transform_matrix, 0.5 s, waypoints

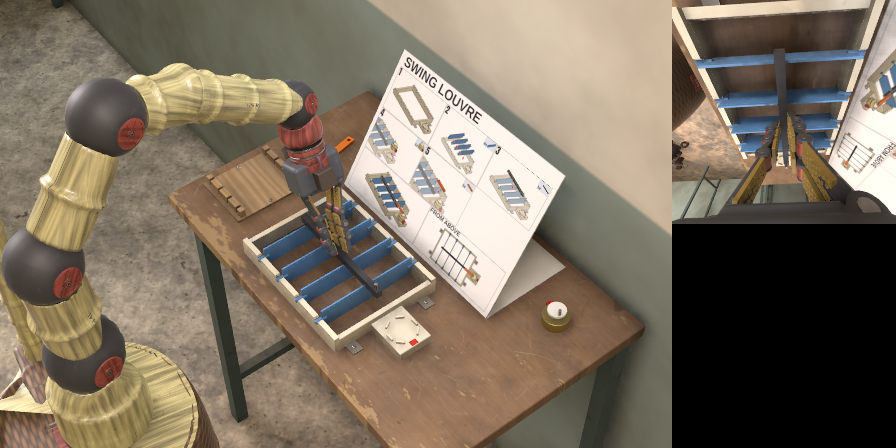R 514 75 80, 5 -37 -93, 99 13 1, 11. Base. Camera -43 -1093 1551, 29 61 -74, 88 -47 -4
matrix: -0.115 0.992 0.053 0.514 0.921 0.127 -0.369 0.075 -0.372 0.006 -0.928 0.080; gripper: 0.011
base: 0.000 0.000 0.000

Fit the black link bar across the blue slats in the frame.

matrix: -0.126 0.991 0.050 0.514 0.921 0.136 -0.364 0.075 -0.368 0.000 -0.930 0.070; gripper: 0.000
